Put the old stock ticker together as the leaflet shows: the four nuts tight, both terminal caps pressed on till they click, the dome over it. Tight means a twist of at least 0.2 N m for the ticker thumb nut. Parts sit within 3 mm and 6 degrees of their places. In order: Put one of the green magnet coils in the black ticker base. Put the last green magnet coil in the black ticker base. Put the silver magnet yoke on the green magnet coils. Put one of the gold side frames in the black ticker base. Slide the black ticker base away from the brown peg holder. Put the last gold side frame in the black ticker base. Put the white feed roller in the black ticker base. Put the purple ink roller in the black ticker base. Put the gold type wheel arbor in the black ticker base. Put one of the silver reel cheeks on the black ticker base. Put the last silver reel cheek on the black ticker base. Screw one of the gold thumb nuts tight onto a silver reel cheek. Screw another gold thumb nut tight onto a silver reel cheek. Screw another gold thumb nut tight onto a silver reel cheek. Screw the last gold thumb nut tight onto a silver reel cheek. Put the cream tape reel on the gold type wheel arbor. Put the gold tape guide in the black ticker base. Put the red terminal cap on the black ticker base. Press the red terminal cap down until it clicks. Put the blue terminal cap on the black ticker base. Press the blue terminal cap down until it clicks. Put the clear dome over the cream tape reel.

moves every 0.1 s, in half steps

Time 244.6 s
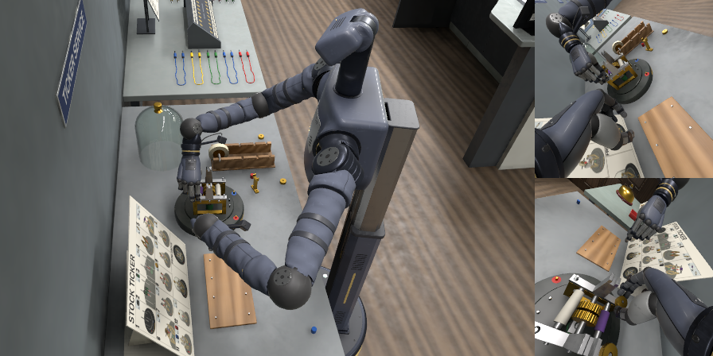C544 R456792530501600493506493400019t515529625i523562625m507564626r490540566l479539559e507754611 L473788477500600500517500401015t515475624i515432626m506457574r490460566l479461560e523717395

Rt501506498i500501500m499497498r500500499
Rt502518493i499498498m499491495r500500497l500500498
Rt503529488i498492496m499486493l501500497
Rt503530487i498490496m499484492r500500497
Rt503530487i499489496m499482492r500500497l501501497
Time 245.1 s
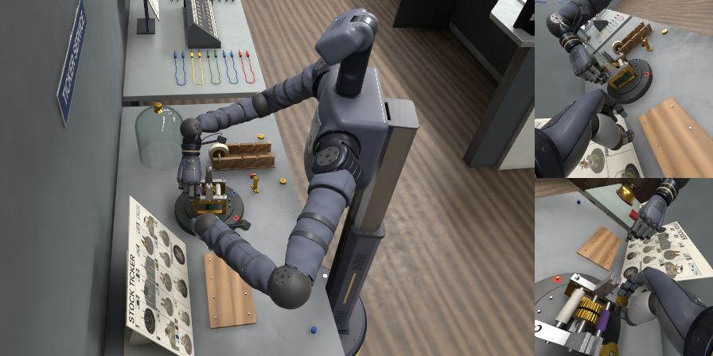C544 R456793530501600493506493400015t515532624i523561624m506564625r490540563l479539557e507754611 L473787478500600500517500401015t515475624i515432626m506457574r490460566l479461560e523717395

Rr500500497
R499498498500502500500r500500497l500500498
R499498498500514500500r500500497l500500498
R497500499499528498500
R497498499499536498500r500501498l500501498
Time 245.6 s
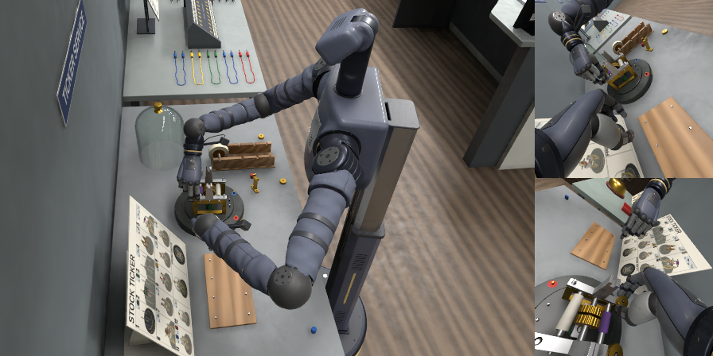C544 R456792530501600493493493401015t514532624i524560624m506564626r490540559l479540553e509755612 L473787478500600500517500401015t515475624i515432626m506457574r490460566l479461560e523717395

R497498497501536497500
R495500498501536497500
R493500499499536498500t506530487i498492497m499481491r499501498l500501499
R493498499499538498500
R492498501500538500500
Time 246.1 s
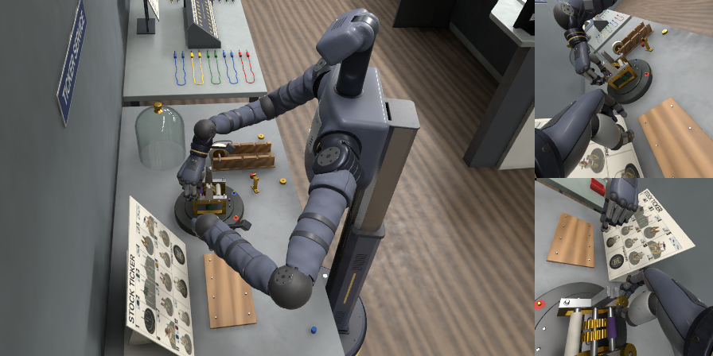C544 R456792530501600493460494408015t512531624i523559624m506565626r490541556l478542551e514759614 L473787478499600500517500401015t515475624i515432626m506457574r490460566l479461560e523717395

R492500501500536500500t507530487r500502499
R492498501499534498500t506523492i499494498m500485494r500501500
R492498501499522498500t502508498i499498499m501495498
R492498501500506500500t501499500i499501500m500501500r500499500
R493500503501482504500t502498500i499502500m500502500
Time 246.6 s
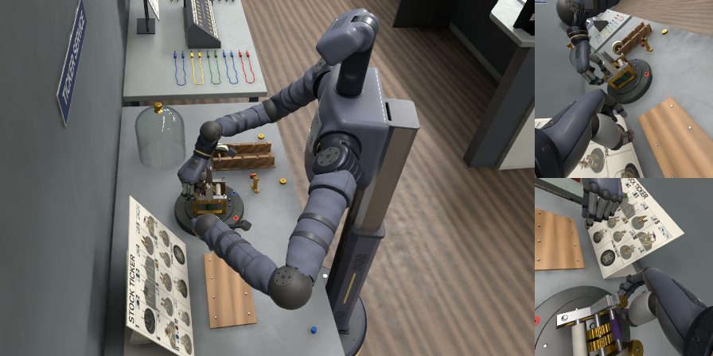C544 R455792529501600493446494416019t510529624i524561624m506565626r490542556l478542551e517761613 L473787477499600500517500401015t515475624i515432626m506457574r490460566l479461560e523717395

R494500502501458504500t502497500i500503500m500504500
R495500504501436504500t501497500i500504500m500505500
R497500503500422504500t502493500i500509501m500505500r500499504l501498502
R501500502498434505500t502495500i500511501m500503500r500499503l501497503
R504498500499458503500t502497500i500507501m501501500r500499507l500498505
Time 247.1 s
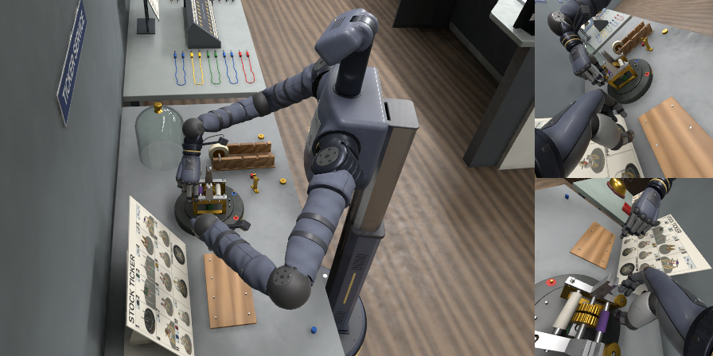C544 R455793530500600493497493400033t513523624i524570625m506571626r490540559l479540553e508754613 L473788478500600500517500401015t515475624i515432626m506457574r490460566l479461560e523717395

R506498500500480500500i500501500l500499504
Rt501500500i500498500
R500500500500498500500r500500502l501500502
Rt501504500i500498500m500495499r500500502l500500503
Rt500511500i500490500m500487499r500500502
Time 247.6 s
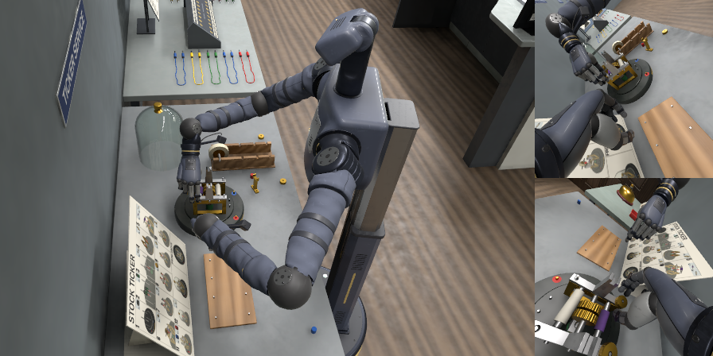C544 R455792530501600493506493400030t515524624i524570625m507568625r490540565l479539559e506753612 L473788478500600500517500401015t515475624i515432626m506457574r490460566l479461560e523717395

Ri500489501m500487500
Rt500510500i500489500m500495500
Rt501505498i499501499m499498498l501500499
R501502502t502517494i498497497m499492495r500500498l501501498
Rt502521492i498495497m499489495r500500497l501500497
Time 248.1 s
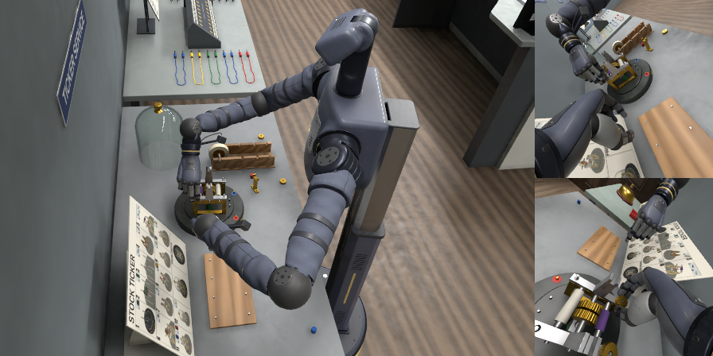C544 R455792530501600493506493400018t515530624i523563625m506564625r490540566l479539559e506753612 L473788478500600500517500401015t515475624i515432626m506457574r490460566l479461560e523717395

Rt502519493i499493498m500489495r500500497l501500497
Rt501520493i499491498m500487495r500500497l501500497
Rr500500497
R500500500500502500500r500500497l500500498
R500500500500516500500i499493497r500500497l500500498
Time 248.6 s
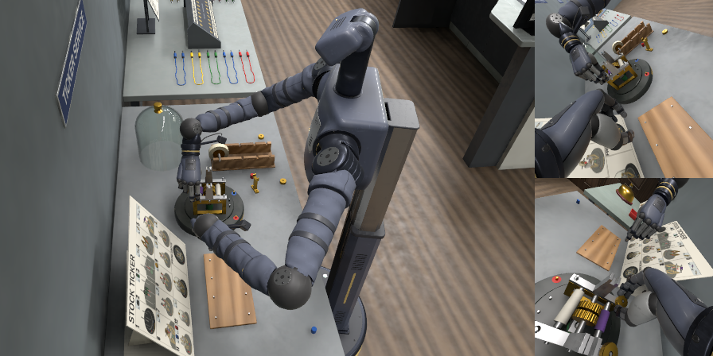C544 R455792530501600493504493400017t515531624i523562625m507563625r490540560l479539554e506753612 L473788477500600500517500401015t515475624i515432626m506457574r490460566l479461560e523717395

R500500500499528498500
R497500499499534498500r500501497l500501498
R497500499501534497500
R496498500501534497500t504524491i499493498m498485493
R494498500499536498500t506526490i499492498m498483492r499501499l500501499
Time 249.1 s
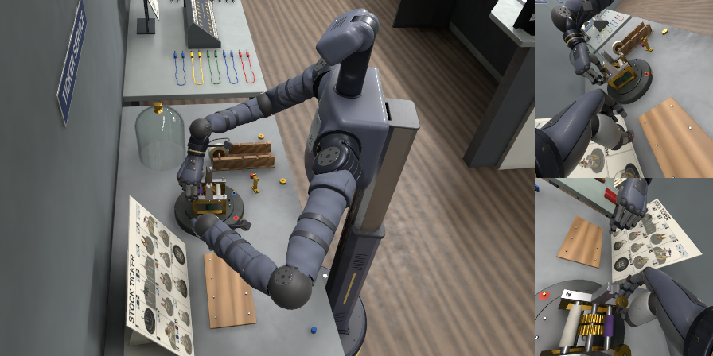C544 R456792530501600493473494404016t511531623i523560624m506564626r490541557l479540552e511756614 L473787477499600500517500401015t515475624i515432626m506457574r490460566l479461560e523717395

R494500500500536500500t508529488i498491497m498481491
R492498501500536500500i498492497r500501499l500501499
R490498502499536498500t510530488r500502499
R490498502501534497500
R491498504502522499500
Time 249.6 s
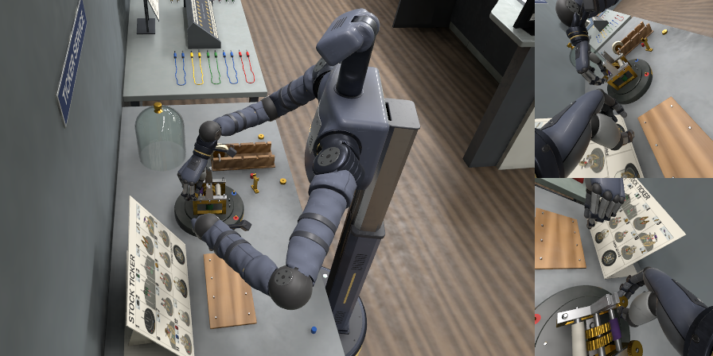C544 R456792529501600493445495416015t510531623i524559624m505563625r490543556l478541551e516760614 L473787477499600500517500401015t515475624i515432626m506457574r490460566l479461560e523717395

R491498504501510502500t512530488
hold
hold
R498500501500500500500
hold
Rt513529487
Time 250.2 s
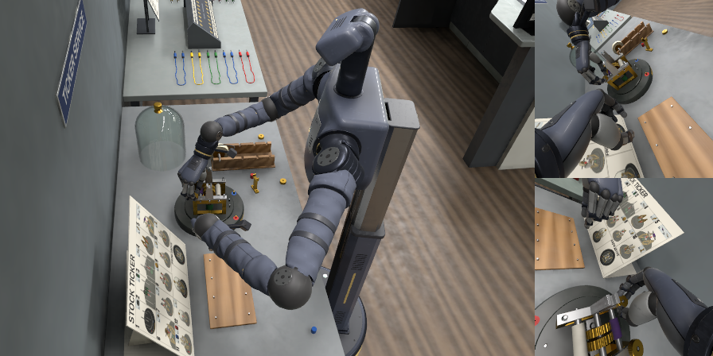C544 R456793530501600493444495417014t510532623i524560624m504563625r490543556l478541551e516760614 L473787478500600500517500401015t515475624i515432626m506457574r490460566l479461560e523717395

hold
R500500500500500500500
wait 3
Rt513528489
Rt507514496i499496498m501491496
Rt499500500i500501500m500500501
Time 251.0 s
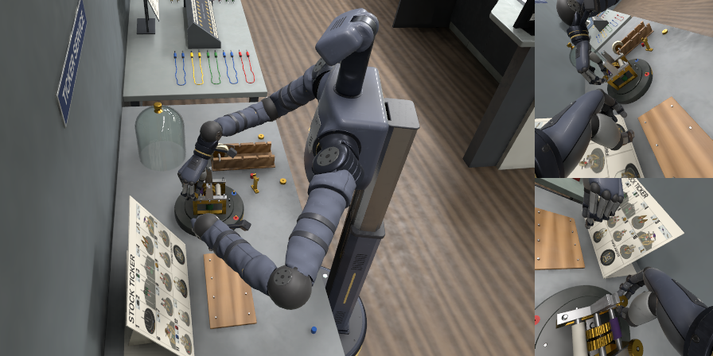C544 R456793530501600493445495417015t511532623i524560624m505564626r490543556l478541551e516760614 L473787478500600500517500401015t515475624i515432626m506457574r490460566l479461560e523717395

Rt500499500i500502500m500501500
Rt500498500i500503501m499502500
Rt501497499i500504500m500503499
Rt503491500i500510501m500509500r500499502l500499501
Rt504490501i500510501m501507500r500499504l500499503
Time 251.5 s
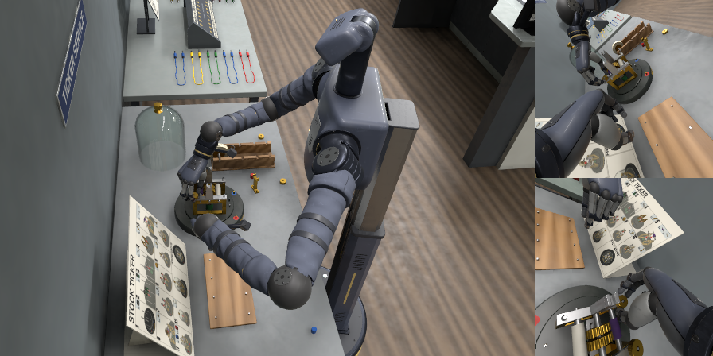C544 R455793530501600493444495417030t512524623i524569625m504571626r490542557l478541551e516760614 L473788477500600500517500401015t515475624i515432626m506457574r490460566l479461560e523717395

Rt503493501i499506501m502505500r500497505l501497504
Rt502498501r500499506l501499505
Rr500500504
R498490501500502500500r500500504l500500502
R494472500t501500500i500501500r500500502l500500502
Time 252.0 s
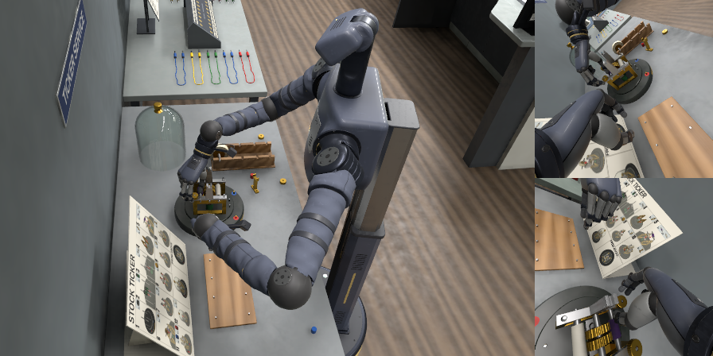C544 R455791530501600493443495418038t514520625i523573626m506574626r490541564l479539557e516760614 L473788478500600500517500401015t515475624i515432626m506457574r490460566l479461560e523717395

R494448500r500500502
R496424501r500500501l500500502
R501412513500506500500
R508412531502512499500
R513442559502520499500
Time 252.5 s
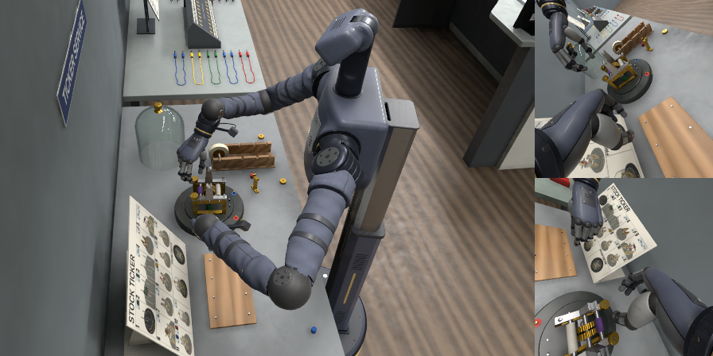C544 R455772533500600493440495420038t515520625i524574626m506574626r490541566l478539559e511755617 L473788477500600500517500401015t515475624i515432626m506457574r490460566l479461560e523717395

R517486586502528499500
R521518601504534499500
R523528605504534499500
R522530603504534499500
R521530601504536499500
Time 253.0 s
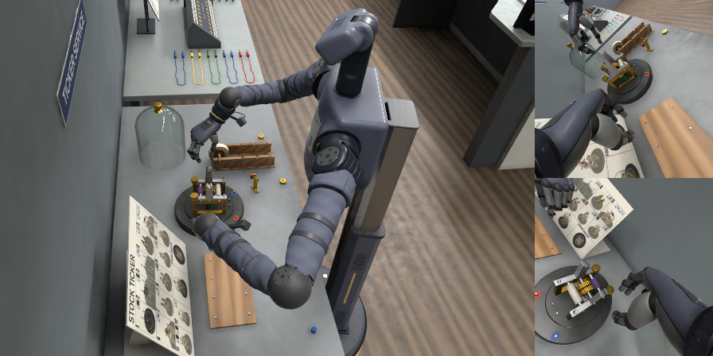C544 R461775562499600496416497445038t515520625i524574626m506574626r490540566l478539559e528753635 L473787478500600500517500401015t515475624i515432626m506457574r490460566l479461560e523717395

R521530601504536499500
R521530601502534499500
R521530601502534499500
R521530601504534499500
R520528598504534499500
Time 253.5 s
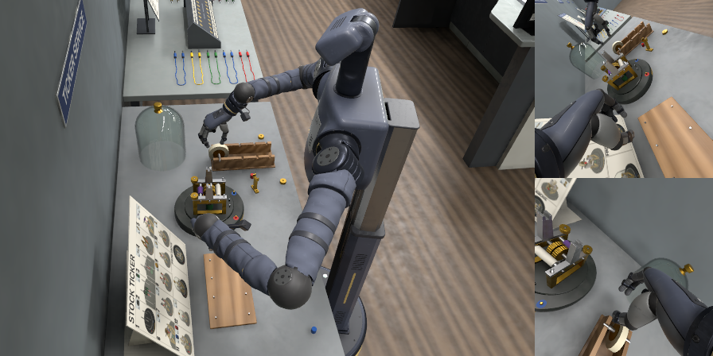C544 R467783590499600498403499475038t515520625i524574626m506574626r490540566l478539559e549745649 L473787478500600500517500401015t515475624i515432626m506457574r490460566l479461560e523717395

R518526588504532499500
R513520570504524499500
R508512546502516499500
R505506524
R501502508
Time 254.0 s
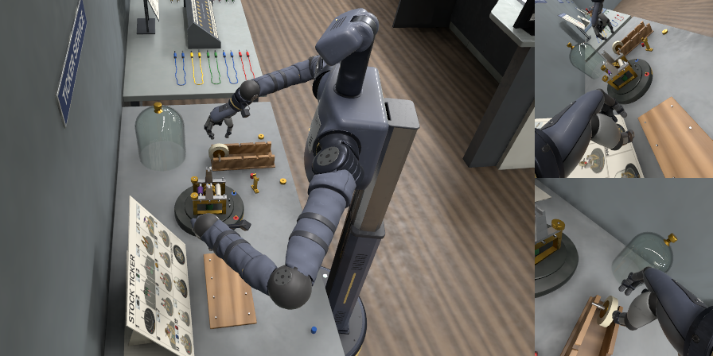C544 R470787604500600500400500492038t515520625i524574626m506574626r490540566l478539559e559738655 L473787478500600500517500401015t515475624i515432626m506457574r490460566l479461560e523717395

R501502502
hold
R502500499500502500500
hold
R500498500 L500498500
R500490500e499492498 L500490500e500490500
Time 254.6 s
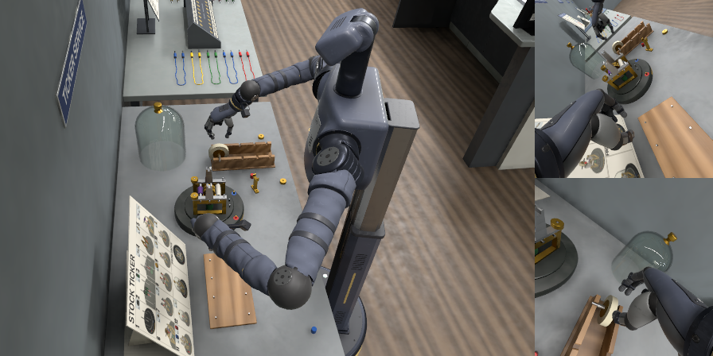C544 R470787604500600500400500492038t515520625i524574626m506574626r490540566l478539559e559738655 L473787478500600500517500401015t515475624i515432626m506457574r490460566l479461560e523717395

R500474500e499476498 L500474500e500474500
R500460500e498462501 L500460500e500462500
R500450500e496456501 L502450499e502458499
R500452500e498456501 L502452499e502458499
R500456500e500458500 L500458500e500458500
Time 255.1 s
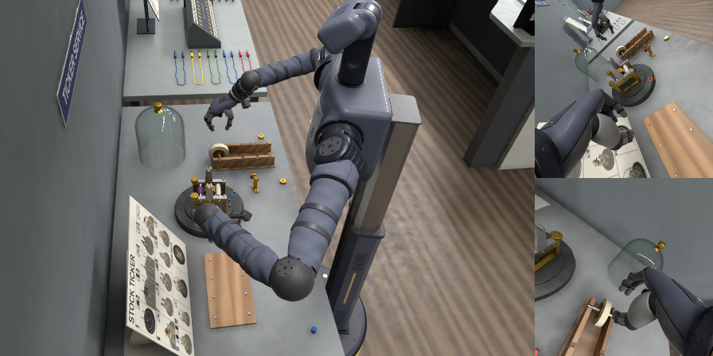C544 R470776604500600500400500492038t515520625i524574626m506574626r490540566l478539559e559728655 L473776478500600500517500401015t515475624i515432626m506457574r490460566l479461560e523707395

R500460500e500460500 L498460501e498458501
R500460500e500460500 L500460500e500460500
R500462500e500460500 L500462500e500460500
R500466500e501462497 L502468499e498462501
R500480500e501472497 L500478500e499472503
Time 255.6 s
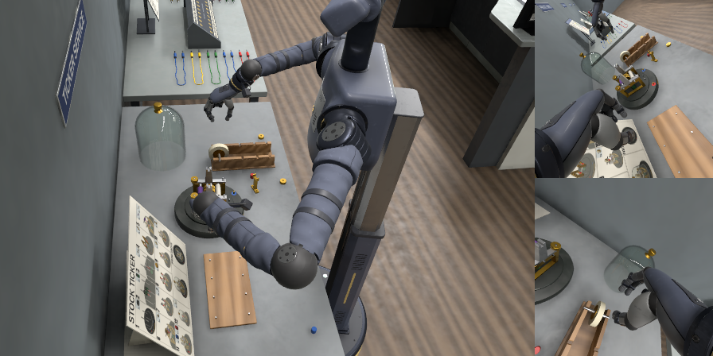C544 R470766604500600500400500492038t515520625i524574626m506574626r490540566l478539559e559717655 L473766478500600500517500401015t515475624i515432626m506457574r490460566l479461560e523696395

Re501488497
L500500500
hold
hold
hold
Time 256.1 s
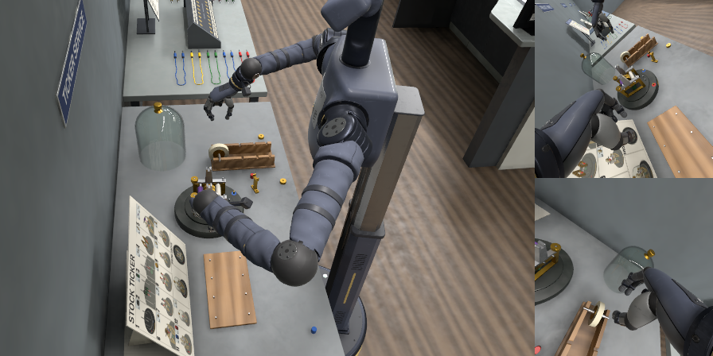C544 R470765604500600500400500492038t515520625i524574626m506574626r490540566l478539559e559715655 L473765478500600500517500401015t515475624i515432626m506457574r490460566l479461560e523695395

B497500500
B485500500
B469500500
B458500499
B455500499
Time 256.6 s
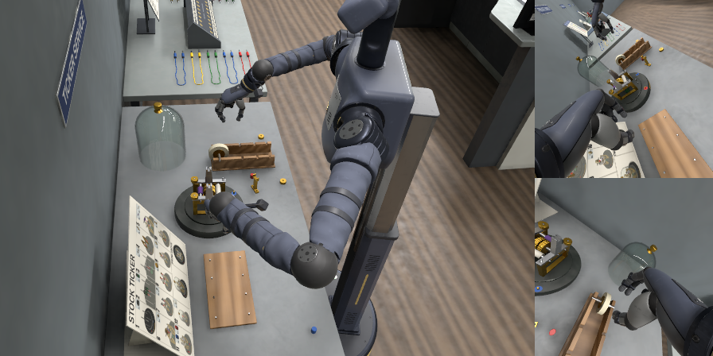C544 R484765603500600500400500492038t515520625i524574626m506574626r490540566l478539559e571715654 L487765477500600500517500401015t515475624i515432626m506457574r490460566l479461560e535695395

B460500500
B472500500
hold
hold
hold
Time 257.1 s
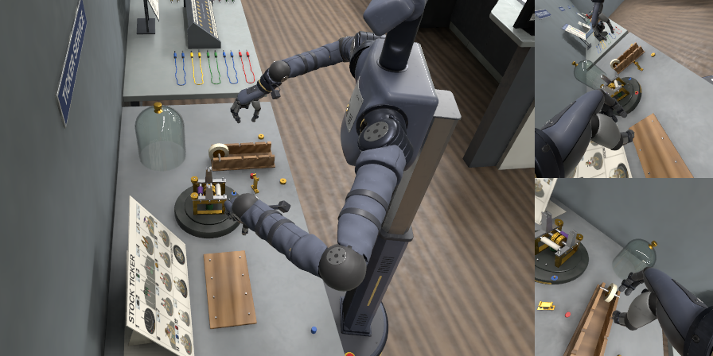C544 R493765603500600500400500493038t515520625i524574626m506574626r490540566l478539559e583715653 L496765476500600500517500401015t515475624i515432626m506457574r490460566l479461560e547694394

hold
hold
hold
hold
hold
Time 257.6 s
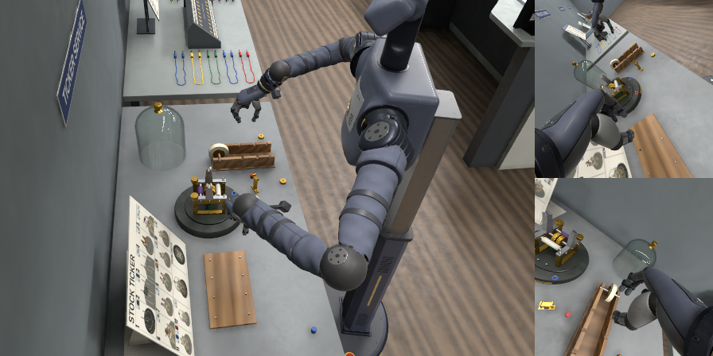C544 R494765603500600500400500492038t515520625i524574626m506574626r490540566l478539559e583715653 L497765476499600500517500401015t515475624i515432626m506457574r490460566l479461560e547694394

hold
hold
hold
Rt500496501i499505501m500495497
Rt500486502i497516502m499480485
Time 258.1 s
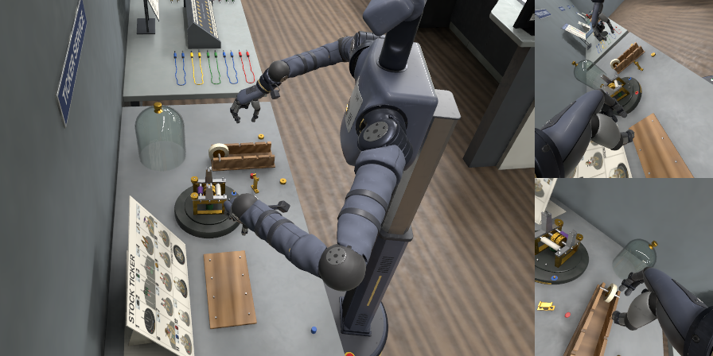C544 R494765603500600500400500492041t515518625i523577626m506570623r490540566l478539559e583715653 L497765476499600500517500401015t515475624i515432626m506457574r490460566l479461560e547694394

Rt500475500i494523500m499474468
Rt501474497i495525497m500478456
Rt501481496i495516496m501489469
Rt500491498m501497484
Rm501500494
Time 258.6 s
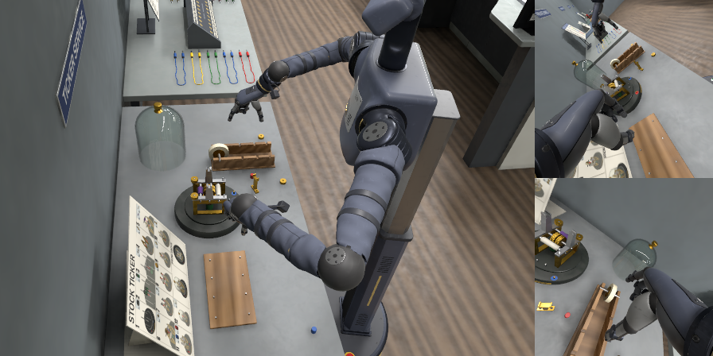C544 R494765603500600500400500492070t515489623i516604624m506543578r490540566l478539559e583715653 L496765476500600500517500401015t515475624i515432626m506457574r490460566l479461560e547694394

Rt500499500i499501500
Rm500500498
hold
hold
R504488499t500505501i500495501
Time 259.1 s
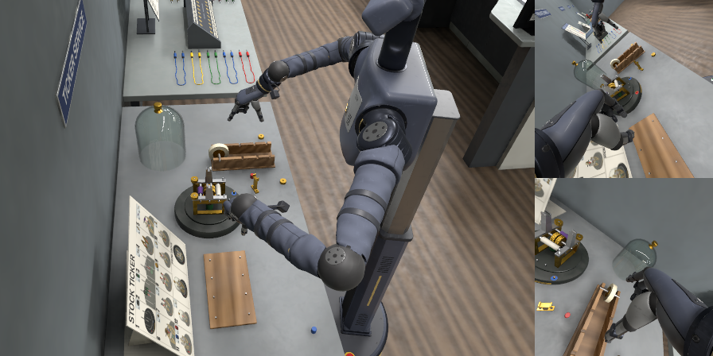C544 R494765603500600500400500492072t515488623i515606624m506543574r490540566l478539559e583715653 L496765476500600500517500401015t515475624i515432626m506457574r490460566l479461560e547694394

R509484496500504500500t500512502i500489502
R525510488500516500500t500513501i500488501
R543546478500526500500t500513500i500487500
R554564474500532500500t500510500i500489500
R560568472500536500500t500512500i500488500
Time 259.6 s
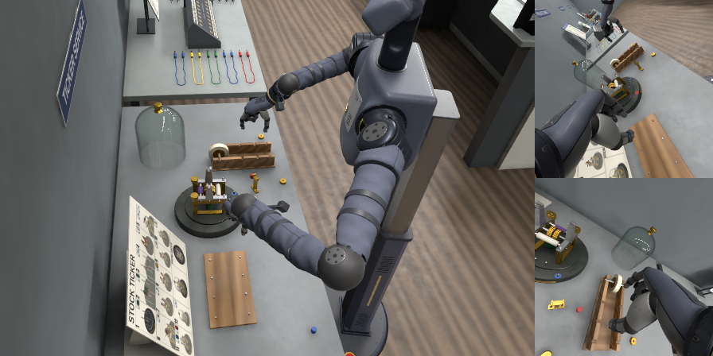C544 R504773598500600500401500513043t515507625i515586625m506543574r490540566l478539559e589722649 L496765476500600500517500401015t515475624i515432626m506457574r490460566l479461560e547694394

R561568469500536500500t500513500i500488500
R561568469500536500500t500511500i500489500
R560570472502536499500t500508500i500495500
R560572472502536499500t500501500i500497500
R559570470500536500500t500502500e552538432
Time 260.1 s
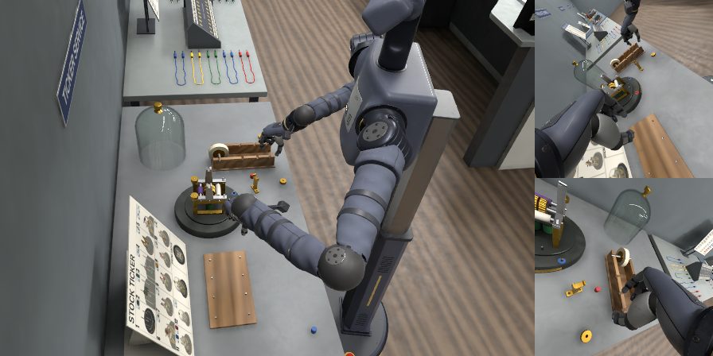C544 R521793590500600500412500547025t515519625i515574625m506543574r490540566l478539559e605738631 L496765476500600500517500401015t515475624i515432626m506457574r490460566l479461560e547694394

R559568470500534500500t500502499i500494499e547530434
R556564473502532499500t500501500i500499500e543524435
R549556478502528499500i500501500e537520442
R535540484500520500500e526514457
R522526489500512500500e516508474
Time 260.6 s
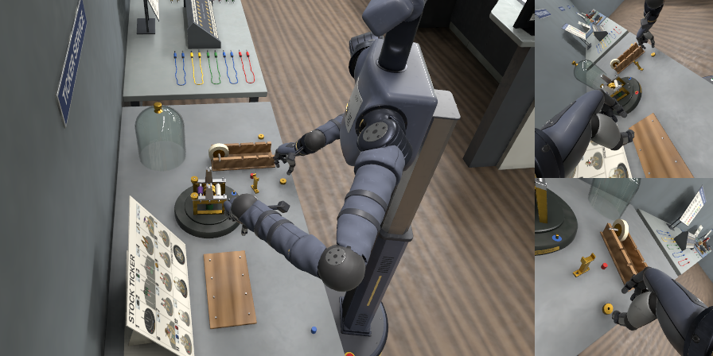C544 R533807584500600500426500567023t515520625i515573625m506543574r490540566l478539559e615744615 L497765476500600500517500401015t515475624i515432626m506457574r490460566l479461560e547695394

R509512494500506500500e506502487
hold
R500500500
hold
R500502500
R501516502
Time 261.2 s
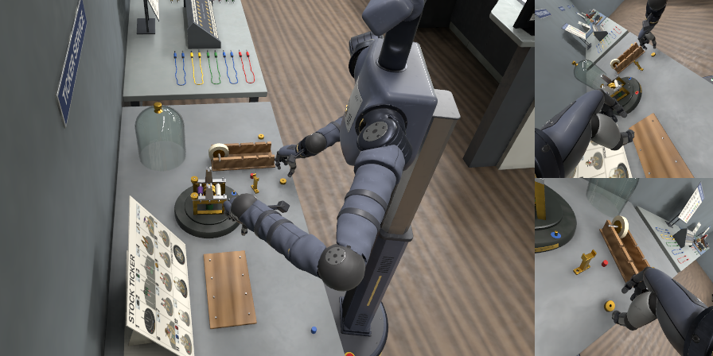C544 R534809583500600500427500568023t515520625i515573625m506543574r490540566l478539559e616744614 L497765476500600500517500401015t515475624i515432626m506457574r490460566l479461560e547694394

R501532504
R501546504
R501550502
R501544502
R500532500
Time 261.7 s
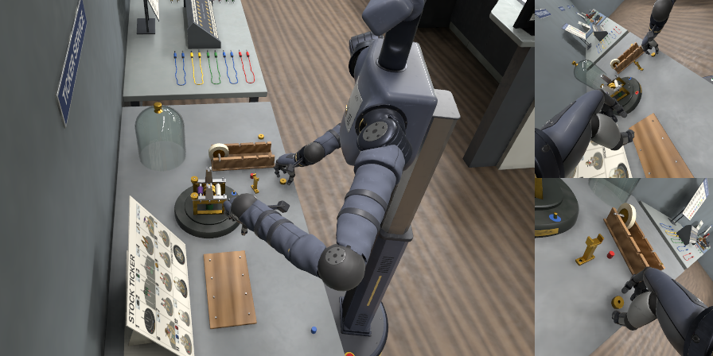C544 R534821584500600500427500568023t515520625i515573625m506543574r490540566l478539559e615746611 L497765476500600500517500401015t515475624i515432626m506457574r490460566l479461560e547694394

R500516500
R500504500
hold
Rt500505500i500496500
Rt500512500i500489500
Ri500489500
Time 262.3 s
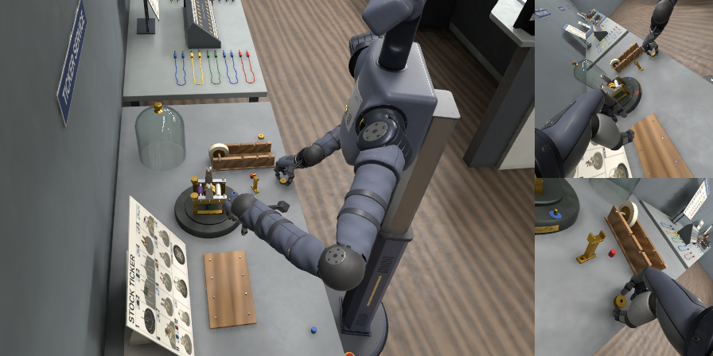C544 R534822584500600500427500568013t515527625i515567626m506543574r490540566l478539559e615746611 L497765476500600500517500401015t515475624i515432626m506457574r490460566l479461560e547694394

Rt500505499i500496499
Rt501508498i501493498m500500497r500500498l501501498
Rt501511497i502490497r500500497
Rm500500497l501501497
R500500500t500511497i501489497m500500497r500500497
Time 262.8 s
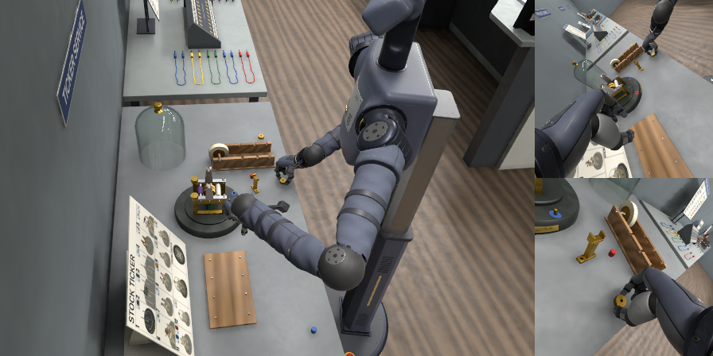C544 R534822584500600500427500568010t516529624i516565625m506543571r490541563l479540557e615746611 L497765476500600500517500401015t515475624i515432626m506457574r490460566l479461560e547694394

Rm500500497r500500497l500500498
Rm500500497l500500498
Rm500500497r500500497l500500498
hold
Rm500500497r500501497l500501498
R500498500
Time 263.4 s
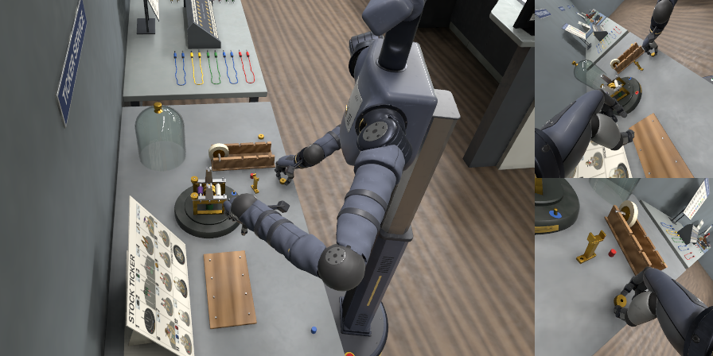C544 R534822584500600500427500568009t516530624i515565625m506544565r490541558l479541553e615746611 L497765476500600500517500401015t515475624i515432626m506457574r490460566l479461560e547694394

R500484500e497498510
R500466500m500501498r499501498l500501498
R499440498
R494422496500502500500
R473422485500506500500e483512490
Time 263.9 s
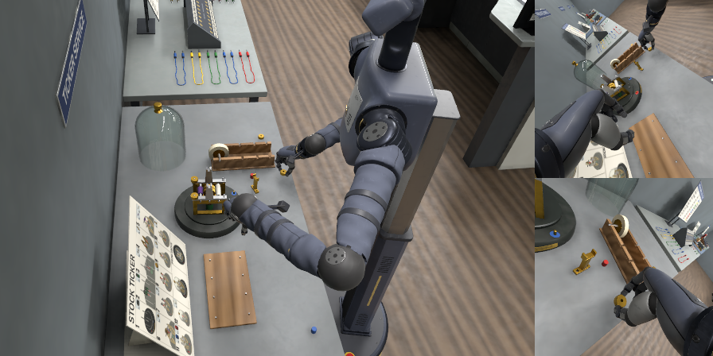C544 R533808583500600500428500569010t516530624i515565625m506544563r490542556l478542551e616745613 L497765476500600500517500401015t515475624i515432626m506457574r490460566l479461560e547695394

R447434470499510498500e457532463
R425450459500514500500e434546438
R415464454500516500500e420548424
R412472451500518500500e412542419
R413472451500518500500e406532421
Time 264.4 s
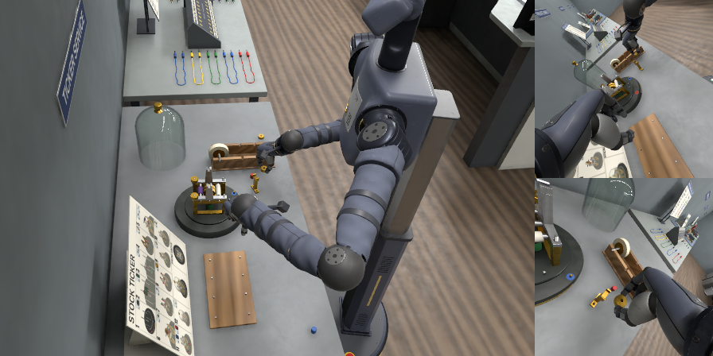C544 R511796571500600500439500579010t516530624i515565625m506544563r490542556l478542551e598755597 L496765476500600500517500401015t515475624i515432626m506457574r490460566l479461560e547694394

R416472452500516500500
R414470453500516500500
R412470453500516500500
R414472453500516500500e395488447
R419474453500516500500e384478475
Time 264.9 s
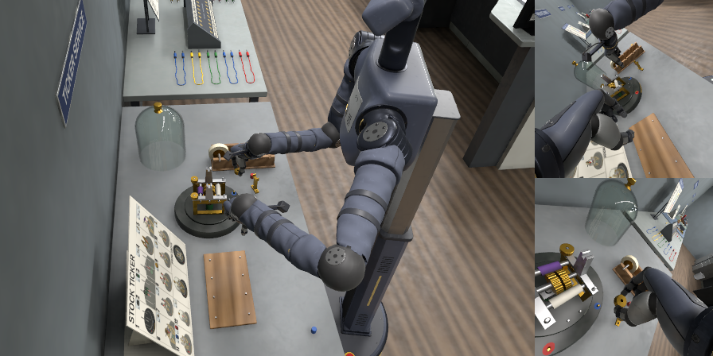C544 R488788558501600500452500588010t516530624i515565625m506544563r490542556l478542551e571757578 L496765476499600500517500401015t515475624i515432626m506457574r490460566l479461560e547694394

R423476458500514500500e388472489
R443492471500510500500e417474497
R467508483500506500500e451482502
R489508494498504501500e480492504
R499502498
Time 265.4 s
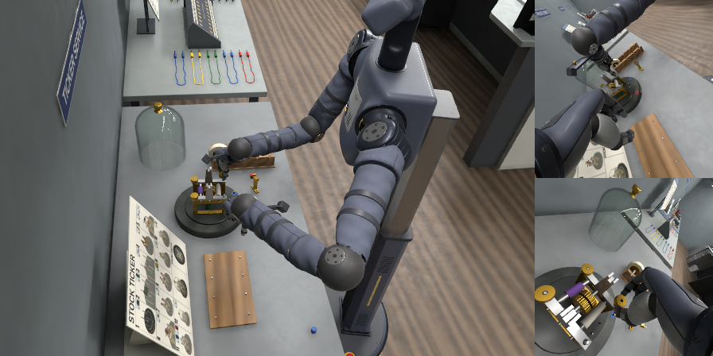C544 R477788552501600500459500591010t516530624i515565625m506544563r490542556l478542551e552752577 L496765476500600500517500401015t515475624i515432626m506457574r490460566l479461560e547694394

hold
hold
hold
R500504500504500499500
R502508499506500498500e491496506
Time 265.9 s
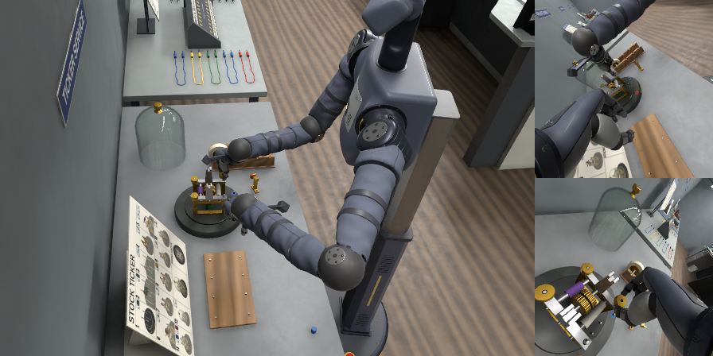C544 R477788552501600501459499591010t516530624i515565625m506544563r490542556l478542551e552751577 L496765476500600500517500401015t515475624i515432626m506457574r490460566l479461560e547694394

R504510499e490496508
R503510501e495498509
R501510502e496500506
R501512502e497500503
R500508500e499498503
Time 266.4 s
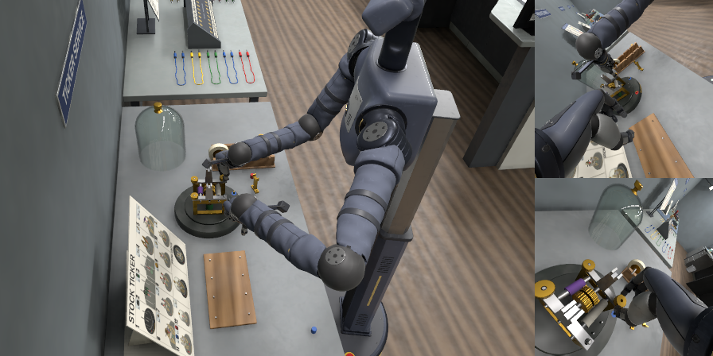C544 R478791552501600502459499591010t516530624i515565625m506544563r490542556l478542551e550751579 L497765476500600500517500401015t515475624i515432626m506457574r490460566l479461560e547695394

Rt499510497m500501500r500501500
hold
hold
R501500502498500501500t499507498i501493498
R502498499495500504500t500502500i500498500
R506498489t500499500i500501500
